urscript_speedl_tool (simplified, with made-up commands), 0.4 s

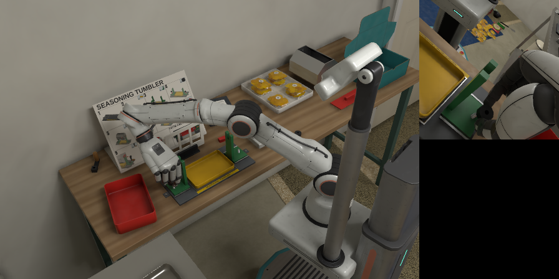R -224 1152 1087, 0 100 0, 71 0 -70, 11, tips 22 44 177, 22 89 178, 10 64 89, -14 60 80, -31 59 73. Base. Camera 1218, -4 66 75, 100 7 0

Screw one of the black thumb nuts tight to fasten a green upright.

speedl(in_tool([0.011, 0.001, 0.007, 0.00, 0.00, 0.00]), a=5)
rq_move(255)
set_thumb([0.000, 0.000, 0.000])
set_index([0.000, 0.000, 0.000])
set_middle([0.000, 0.000, 0.000])
set_ring([0.000, 0.000, 0.000])
set_little([0.000, 0.000, 0.000])
set_base([0.000, 0.000, 0.000])
